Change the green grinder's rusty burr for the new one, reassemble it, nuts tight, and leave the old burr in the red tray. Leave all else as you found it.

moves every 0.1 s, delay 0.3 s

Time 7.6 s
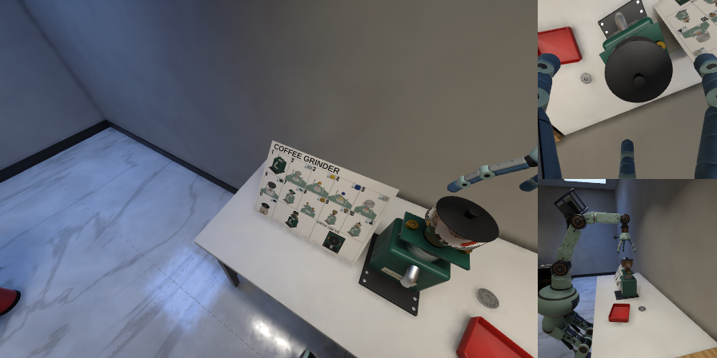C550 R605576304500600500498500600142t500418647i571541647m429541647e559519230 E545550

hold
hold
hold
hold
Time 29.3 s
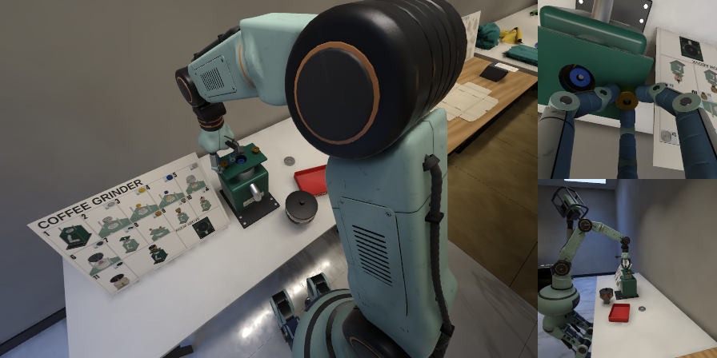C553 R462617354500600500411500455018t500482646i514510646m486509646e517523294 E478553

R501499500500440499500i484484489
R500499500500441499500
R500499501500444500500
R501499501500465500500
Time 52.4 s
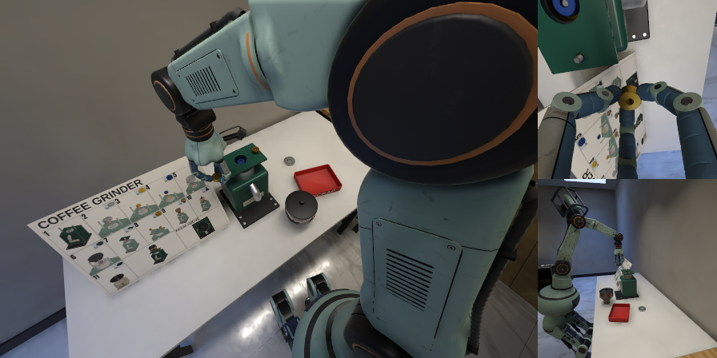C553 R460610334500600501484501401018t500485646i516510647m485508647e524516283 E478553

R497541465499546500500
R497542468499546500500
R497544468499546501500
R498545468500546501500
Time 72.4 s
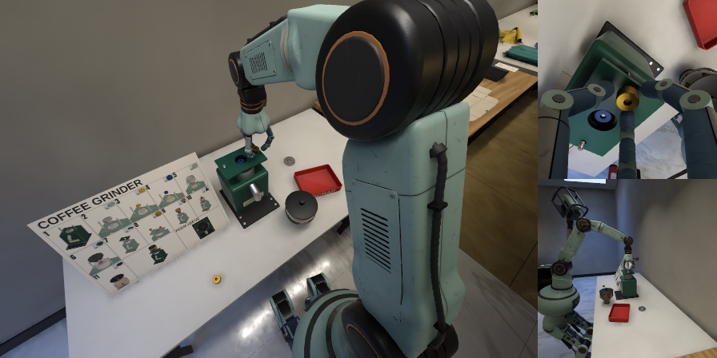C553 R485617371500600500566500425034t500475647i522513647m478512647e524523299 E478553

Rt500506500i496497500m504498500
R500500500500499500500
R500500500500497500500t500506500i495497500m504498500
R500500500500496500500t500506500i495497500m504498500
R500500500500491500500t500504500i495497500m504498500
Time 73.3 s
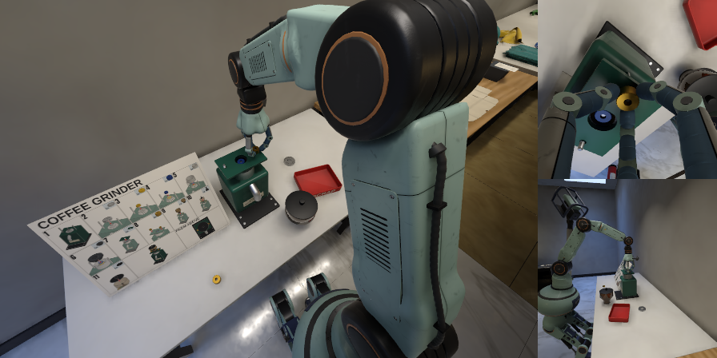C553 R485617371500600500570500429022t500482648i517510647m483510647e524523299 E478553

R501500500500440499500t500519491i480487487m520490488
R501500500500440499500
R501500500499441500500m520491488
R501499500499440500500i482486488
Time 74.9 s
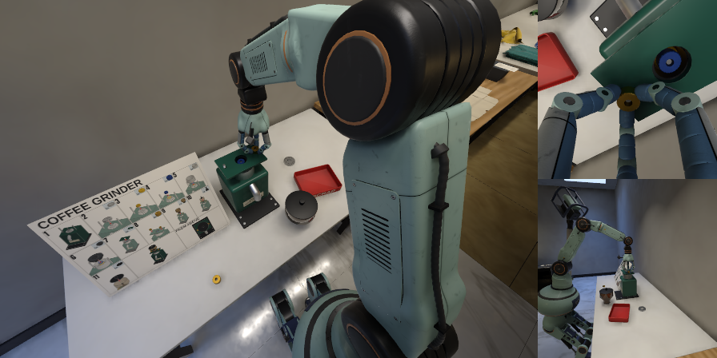C553 R485617370500600500410500543018t500484647i515509646m485508646e525523299 E478553

R499499500500441500500
R499499500500440500500
R499499499499440500500
R499500499499441500500
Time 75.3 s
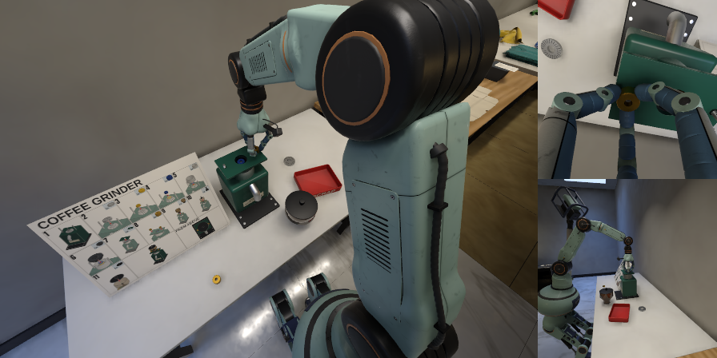C553 R485617371500600500410500457018t500484647i515509646m485508646e525523299 E478553

R499499499500440500500
R500499499500444500500
R500500499500465500500
R500500499500488500500i482486488m520492488
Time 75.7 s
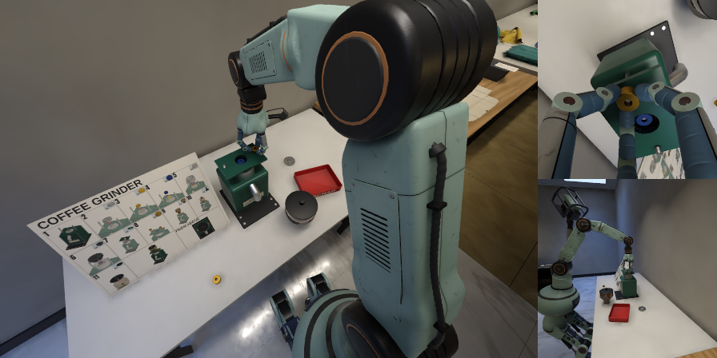C553 R485617371500600500477500403018t500484647i515509646m485508646e524523299 E478553

hold
hold
R500499499500501500500t500509496i490493495m510495495
R500499499500503500500t500499500i499502500m499499500
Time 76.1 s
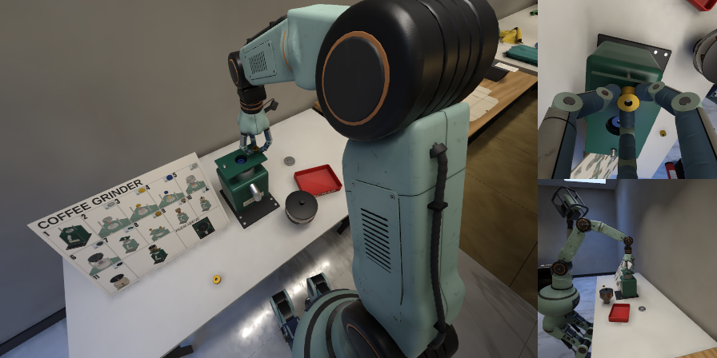C553 R485617371500600500530500405018t500484647i515508646m485509646e525523299 E478553

R501500499500504500500t500498500i501503500m497500500
R501500500500509500500t500496500i502504500m495501500
R500500500500528500500t500493499i505505499m493503500
R499500500500548500500t500493499i505504499m493503500
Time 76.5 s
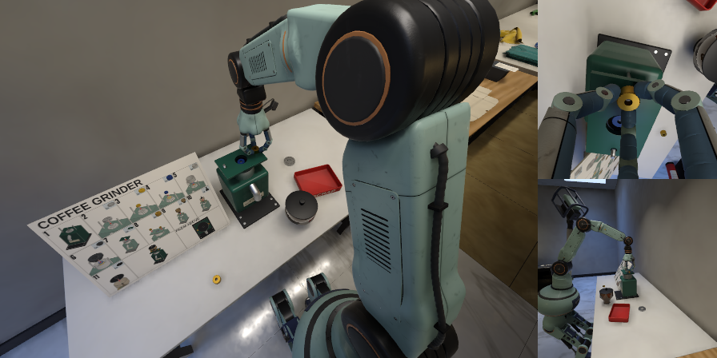C553 R485617371500600500529500404020t500483647i517507647m486510646e525523299 E478553

R500500500500558500500t500496500i503502500m497502501
R500500500500559500500t500499500
R500500500500559501500
R500500500500560501500
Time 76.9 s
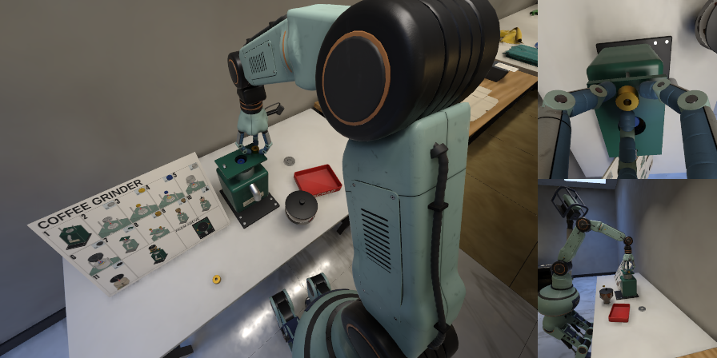C553 R485617371500600500488500401032t500476647i521511646m479512646e524523299 E478553

R500500500500560500500
R500500500500559500500
R500500500501560500500
R500500500500560500500
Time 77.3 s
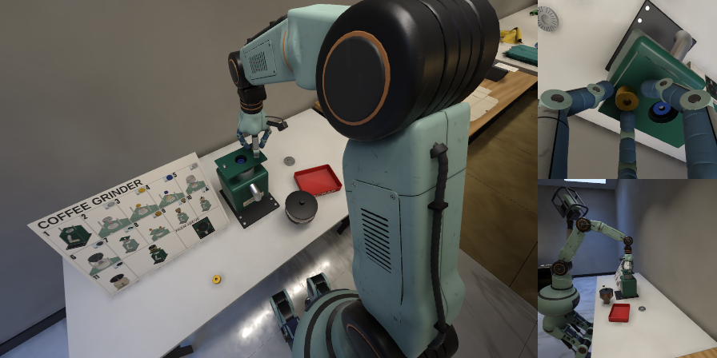C553 R485617370500600500415500447035t500475647i522512647m478513647e525523299 E478553

R500500500500559500500
R500500501500559500500
R500500500501560500500
R500500500501560501500
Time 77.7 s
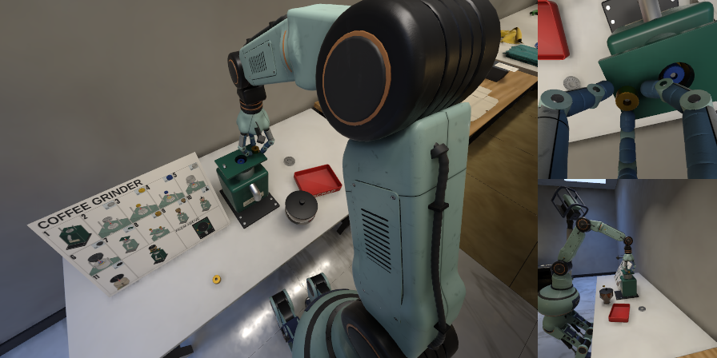C553 R485617370500600500406500533034t500475647i522512647m478513647e524523299 E478553

R500499500500559501500
R500500500500561500500
R500500500500561500500
R500500500501559500500
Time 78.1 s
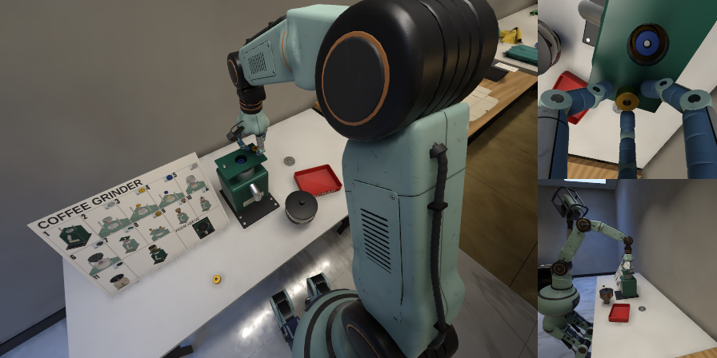C553 R485617371500600500466500594034t500475647i522512647m478513647e525523299 E478553

R500500500501559500500
R500500500500559501500
R500500500500560501500
R500500500501559500500
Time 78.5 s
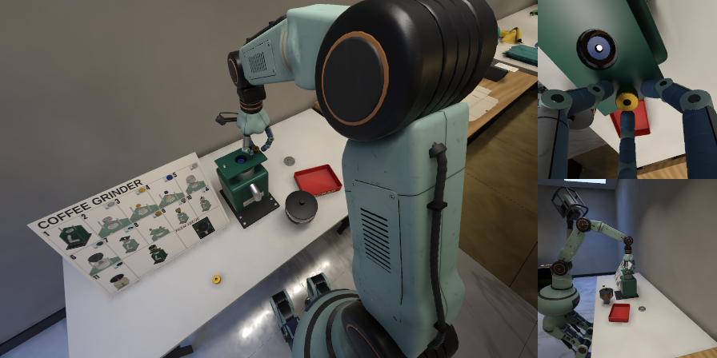C553 R485617371500600500553500585034t500475647i522512647m478513647e524523299 E478553

R500500500501559500500
R500500500500561500500
R500500500500560500500
R500500500500556500500
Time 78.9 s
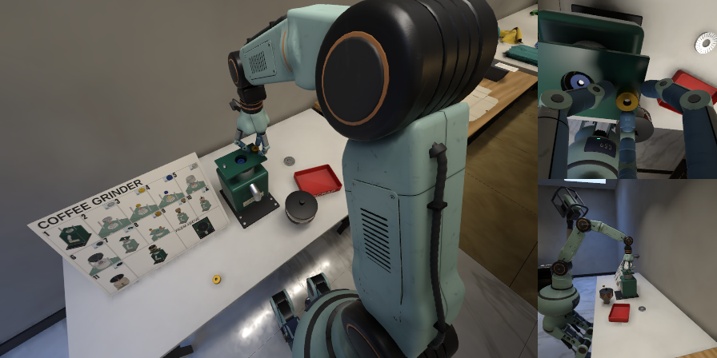C553 R485617371500600500599500513034t500475647i522512647m478513647e524523299 E478553

R500500500501535500500
R500500500500512500500
R500500500500502500500
R500500500
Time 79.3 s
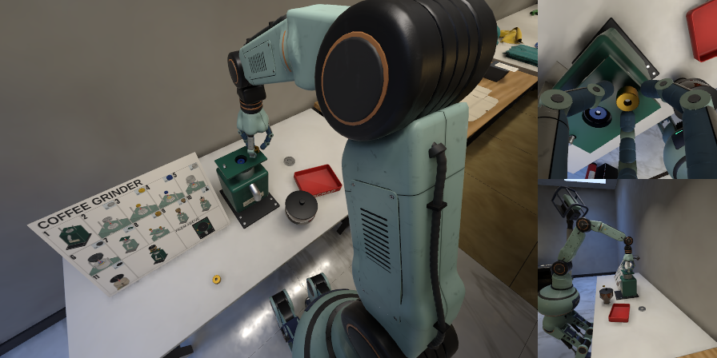C553 R485617371500600500573500431034t500475647i522512647m478513647e524523299 E478553

hold
Rt500505500i496498500m505497500
R500500500500499500500
R500500500500498500500t500505500i496498500m505497500
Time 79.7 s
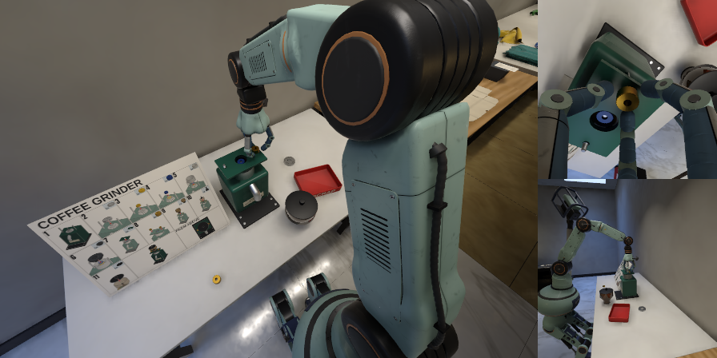C553 R485617371500600500565500424034t500475647i522512647m478513647e525523299 E478553

R500500500500496500500t500505500i495498500m505497500
R500500500500491500500t500505500i496498500m505497500
R500500500500472500500t500505500i496498500m501499499
R500500500500452500500t500503498i496498498m506497497
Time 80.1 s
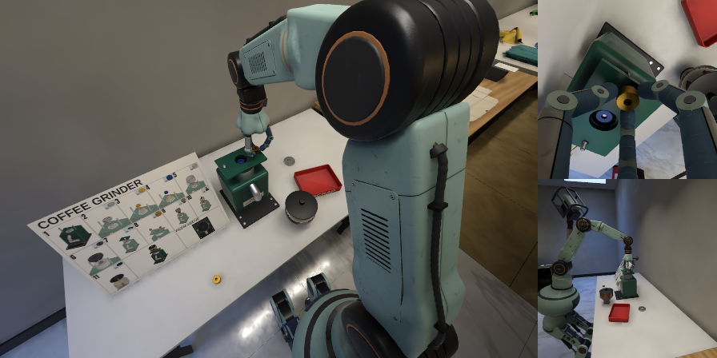C553 R485617371500600500566500425025t500480647i518510647m483510647e525523299 E478553

R500500500499442500500t500509496i489492494m514493493
R500500500499440500500t500514492i482488489m521489488
R500500500500441500500t500516492i481487488m523488487
R500500500500440500500
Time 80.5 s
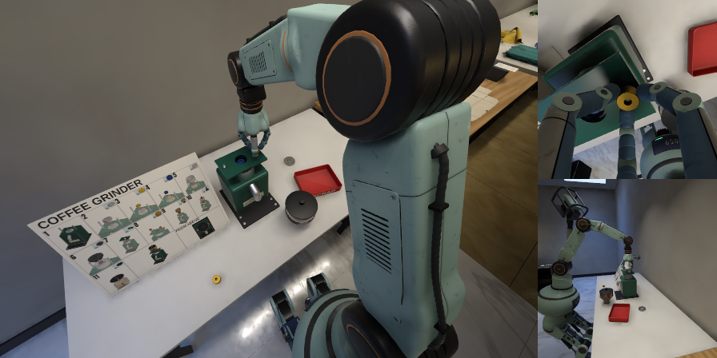C553 R485617370500600500595500467021t500482647i516510647m483509647e525523299 E478553

R500499500500439500500m521489487
R500499500500440500500i482487488
R500499500500441500500
R499499500500440499500
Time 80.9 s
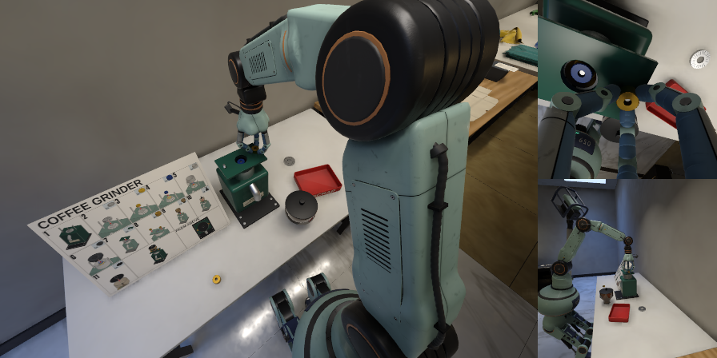C553 R485617370500600500584500554018t500483646i515510646m485509647e525523299 E478553

R499499500500440499500
R500499500499440500500
R500499500499441500500
R499499500500440500500
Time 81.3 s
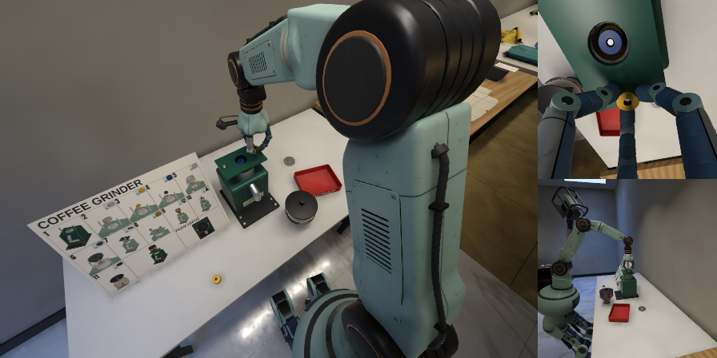C553 R485617370500600500511500599018t500483646i515510646m485509647e525523299 E478553

R499499500500440500500i483486488
R500499500500439499500
R500499500500440499500
R500499499499441500500
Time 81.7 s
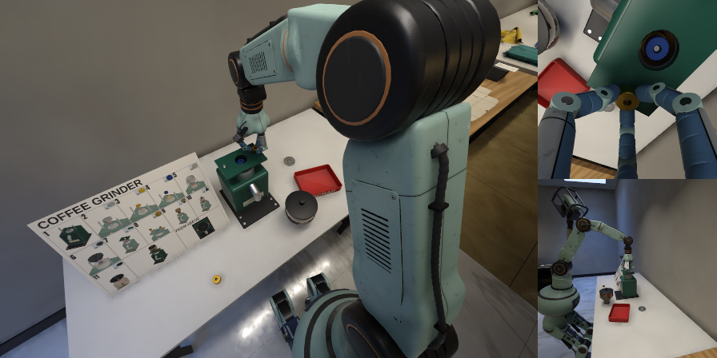C553 R485617370500600500429500571018t500483646i514510646m485508647e525523299 E478553

R500499499499441500500
R500499500500440500500
R500499499500440500500
R500499499500441499500
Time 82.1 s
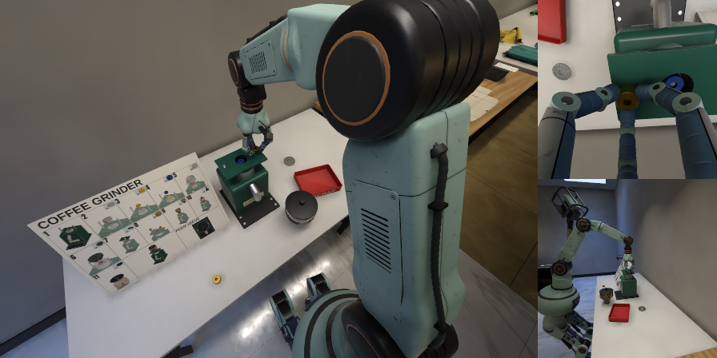C553 R485617370500600500401500489018t500483646i515509646m485509647e525523299 E478553

R500499500500441499500
R500499500500440500500
R500499500499439500500
R500499500500444500500
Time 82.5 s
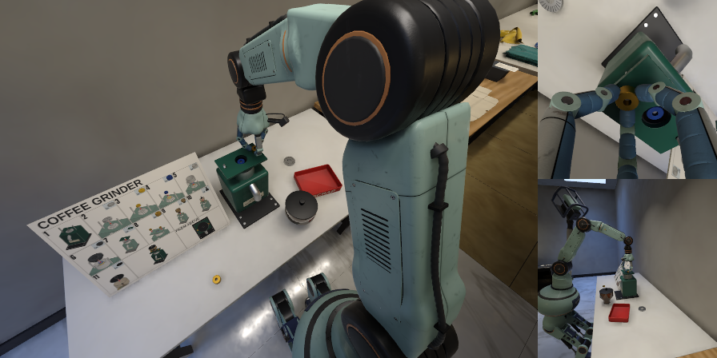C553 R485617370500600500446500416018t500483646i515509646m485509646e525523299 E478553

R500499500500465500500
R500499500500487500500
Rt500513493i486488490m517490490
Rt500511495i489489493m514492493
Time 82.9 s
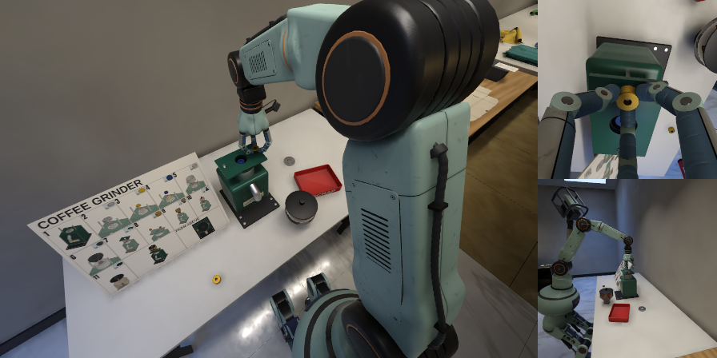C553 R485617370500600500526500403018t500483646i515509646m486509646e525523299 E478553

hold
hold
Ri487490493
hold
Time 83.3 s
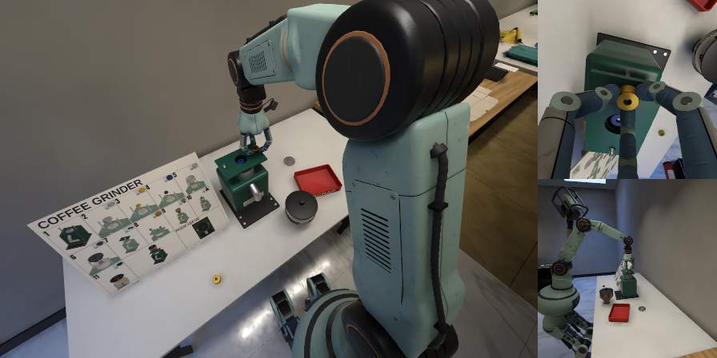C553 R485617370500600500531500405019t500483646i516509646m486509647e525523299 E478553

hold
R501499501500501500500t500506498i493495497m507495497
R501499501500503500500t500499500i500499500m500499500
R500499500500504500500t500498500i502501500m498501500
R500499500500508500500t500496500i504502500m497502500
R500500500500526500500t500494499i505503499m494503499
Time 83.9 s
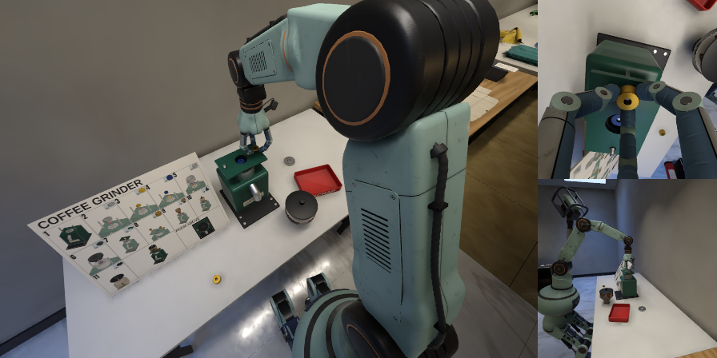C553 R485617371500600500530500405020t500482647i516509647m485509647e525523299 E478553

R500500500500545500500t500494500m494503499
R500500500500555500500t500496500i502502500m496502499
R500500500500557500500t500499500
R500501500501557500500
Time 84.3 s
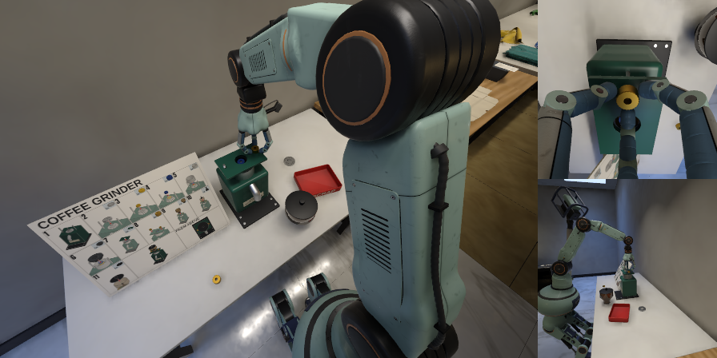C553 R485616370500600500502500400029t500477646i520511646m481512647e525523299 E478553

R500501500501556500500m500499500
R500500500500557500500
R500500500500557500500
R500500500500556500500
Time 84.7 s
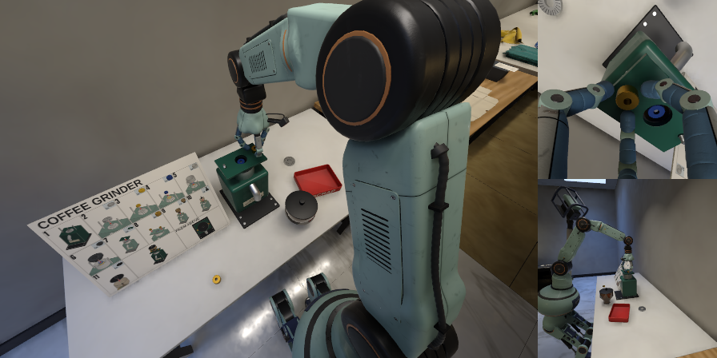C553 R485617371500600500427500432034t500475646i522513646m478513646e525523299 E478553

R500500500500557501500
R500500500500556501500
R500500500500555500500
R500500500500556500500
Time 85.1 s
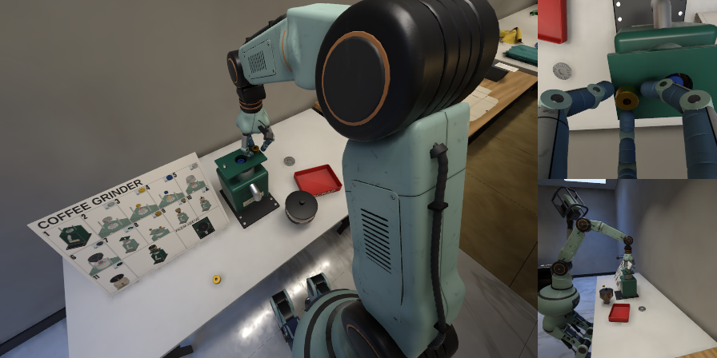C553 R485617370500600500401500510034t500475646i522513646m478512646e524523299 E478553

R500500500501557500500
R500500500501556500500
R500500500500556500500
R500500500500556501500
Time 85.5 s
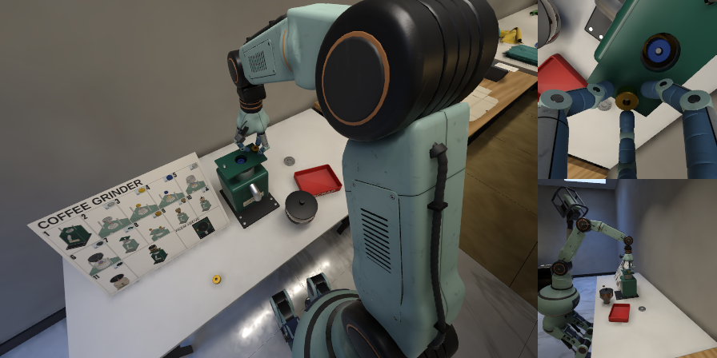C553 R485617370500600500441500581034t500475646i522513646m478512646e525523299 E478553

R500500500501556501500
R500499500500556500500
R500500500500555500500
R500500500500557500500
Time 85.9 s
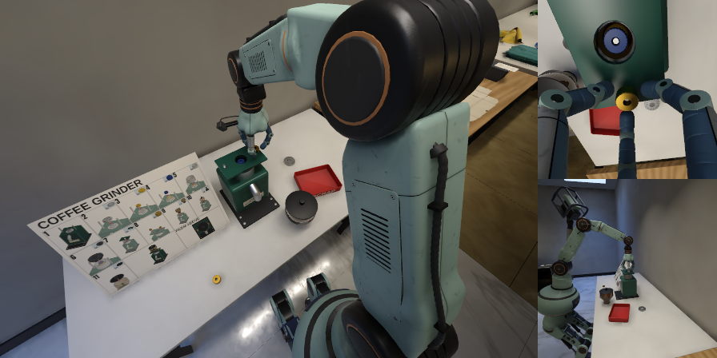C553 R485617370500600500522500598034t500475646i522513646m478512646e525523299 E478553

R500500500501556500500
R500500500501556500500
R500500500500556500500
R500500500500557501500
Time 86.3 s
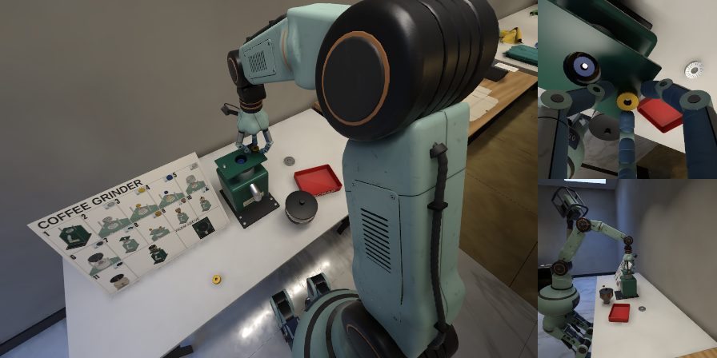C553 R485616370500600500587500549034t500475646i522513646m478512646e525523299 E478553

R500500500501552500500
R500500500501533500500
R500500500500511500500
hold
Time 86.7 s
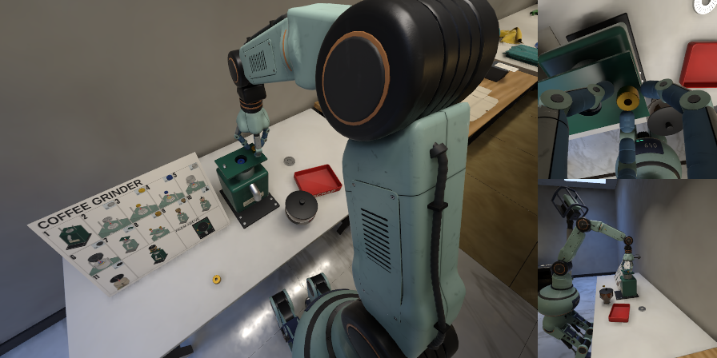C553 R485617370500600500594500467034t500475646i522513646m478512646e525523299 E478553

hold
hold
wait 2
R500501500
hold
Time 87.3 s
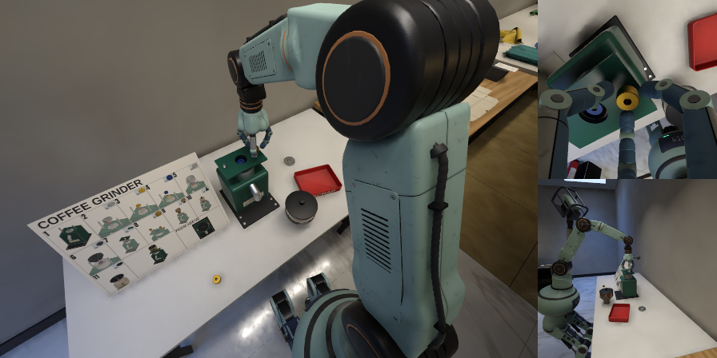C553 R485617371500600500587500450034t500475646i522513646m478512646e525523299 E478553

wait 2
R500500500500499500500t500504500i496498500m504498500
R500500500500498500500
R500500500500496500500t500504500i496498500
R500500500500492500500t500504500i496497500m504498500
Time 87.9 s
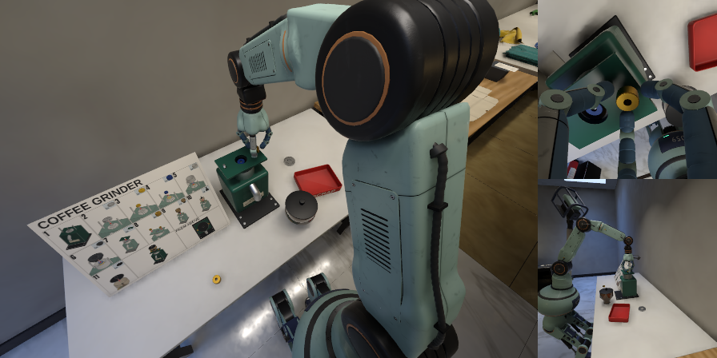C553 R485617371500600500587500450034t500475646i522513646m478512646e525523299 E478553

R500500500500474500500t500504500i496497500m504498500
R500499500500455500500t500504500i496497500
R500499500500446500500t500500501i499499499m501500500
R500500499499444500500t500506497i492495495m508496496
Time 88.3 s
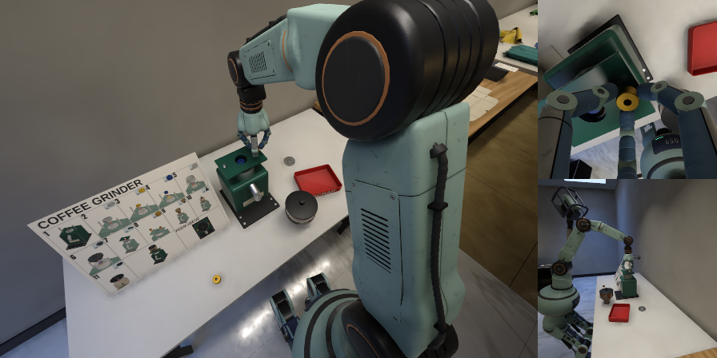C553 R485617371500600500592500461024t500481646i517510647m482510646e525523299 E478553

R500500499499443500500t500512494i485491491m515492491
R500500500500444500500t500516491i480488488m520489488
R500499500500445500500i481487488m519491489
R499499500500444500500t500514493
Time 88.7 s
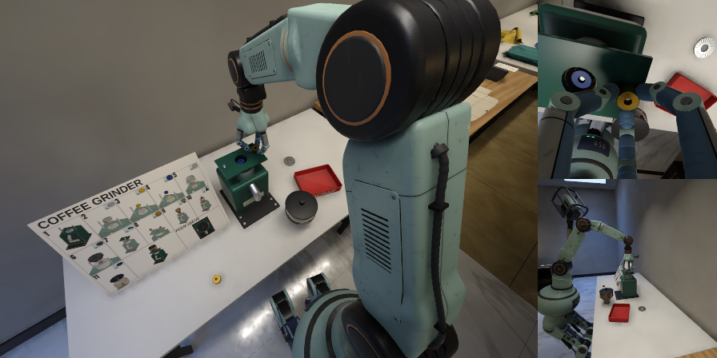C553 R485617370500600500592500540020t500482646i516510646m484508646e525523299 E478553

R499499500500444500500
R500499500500443500500m520492489
R499499500500443499500m520493489
R499499500500444499500
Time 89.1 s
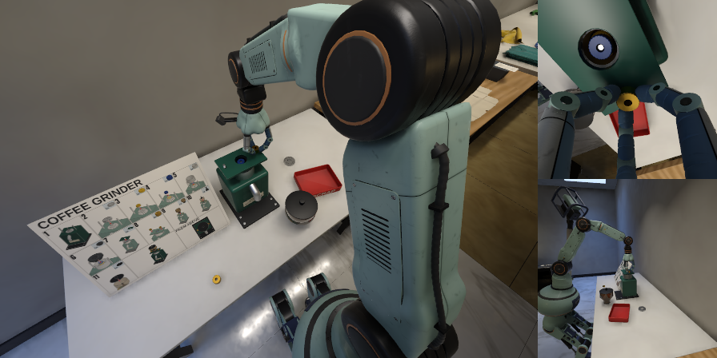C553 R485617370500600500533500595018t500483645i514510646m484507646e525523299 E478553

R499499500499443500500
R499499500499443500500
R499499500500444500500i483486489
R499499500500443500500
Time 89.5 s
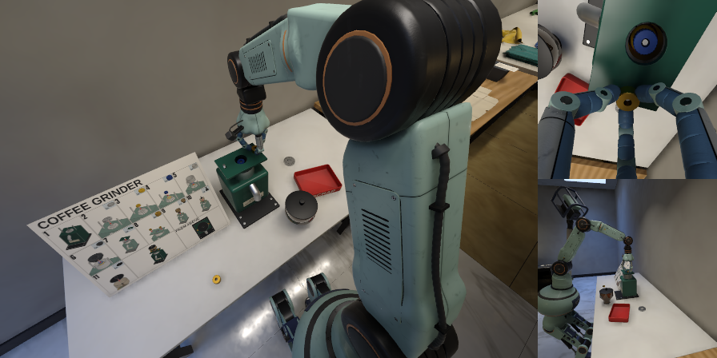C553 R485617370500600500450500587018t500483646i514510646m484507646e525523299 E478553

R499499500500443499500
R499500500500443499500
R499500499499444500500m519494490
R500500499499443500500
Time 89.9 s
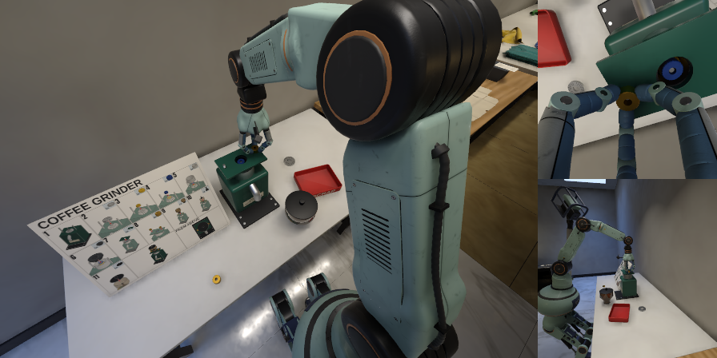C553 R485617371500600500402500520018t500483646i515509646m485508645e525523299 E478553

R500500499500444500500
R500500499500444500500
R500500499500443499500
R500500499500443499500
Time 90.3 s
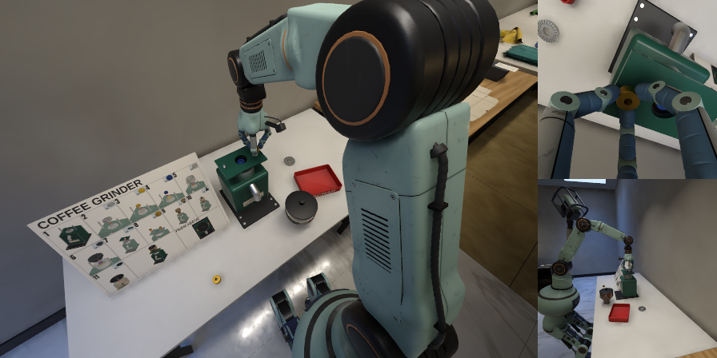C553 R485617370500600500419500441018t500483646i516508646m486508645e525523299 E478553

R500500499499443500500i480488488m517493491
R501499500499448500500
R501498500500468500500
R500498500500488500500
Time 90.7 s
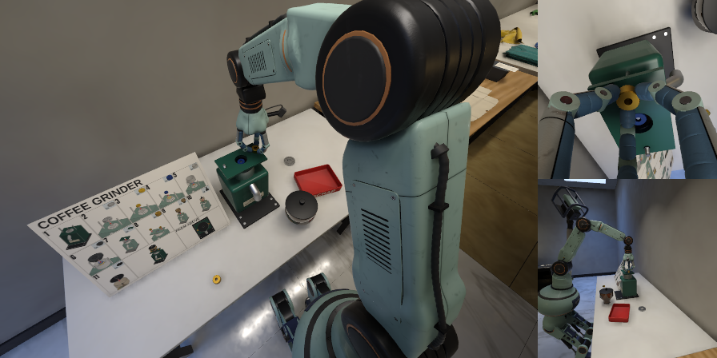C553 R485617370500600500492500400018t500483646i516508646m486508645e525523299 E478553

R500498500t500512494i483490490m514494493
R500498500t500510495i486492492m511496495
Ri485492492
Ri485491492
